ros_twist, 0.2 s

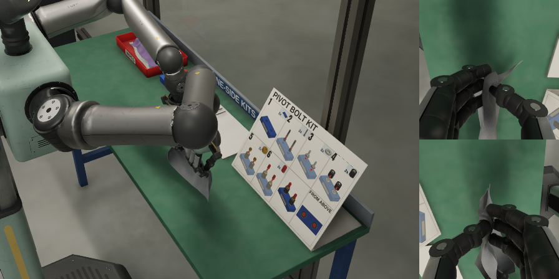R 437 -278 151, -1 1 -100, -100 6 1, 0, tips 0 -7 143, 23 6 144, 0 11 146, -23 5 144. L 448 -100 117, -1 1 -100, 100 -5 -1, 1, tips 0 7 144, 23 -6 145, 0 -11 148, -23 -6 146. Base. Camera -146 -1272 1224, 40 66 -64, 86 -52 0

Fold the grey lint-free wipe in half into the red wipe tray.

right_twist: {linear: {x: 0.000, y: 0.000, z: 0.000}, angular: {x: 0.00, y: 0.00, z: 0.00}}
right_gripper: {position: 0.000}
right_thumb: {thumb_x: 0.000, thumb_y: 0.000, thumb_z: 0.000}
right_index: {index_x: 0.000, index_y: 0.000, index_z: 0.000}
right_middle: {middle_x: 0.000, middle_y: 0.000, middle_z: 0.000}
right_ring: {ring_x: 0.000, ring_y: 0.000, ring_z: 0.000}
left_twist: {linear: {x: 0.000, y: 0.000, z: 0.000}, angular: {x: 0.00, y: 0.00, z: 0.00}}
left_gripper: {position: 0.000}
left_thumb: {thumb_x: 0.000, thumb_y: 0.000, thumb_z: 0.000}
left_index: {index_x: 0.000, index_y: 0.000, index_z: 0.000}
left_middle: {middle_x: 0.000, middle_y: 0.000, middle_z: 0.000}
left_ring: {ring_x: 0.000, ring_y: 0.000, ring_z: 0.000}
cmd_vel: {linear: {x: 0.000, y: 0.000}, angular: {z: 0.00}}
